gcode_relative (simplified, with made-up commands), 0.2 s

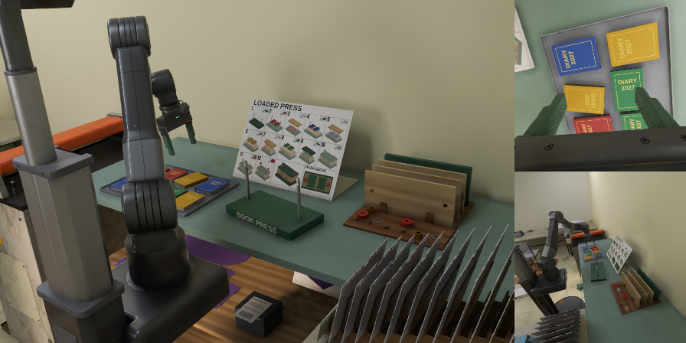R 520 346 179, 11 -12 -99, -99 11 -12, 86. Base. Camera -643 -861 760, 73 56 -39, 59 -81 -7

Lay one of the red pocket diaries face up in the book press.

G91 G1 X2.5 Y21.7 Z-9.3 A-1.0 B0.0 C8.0 S86.0
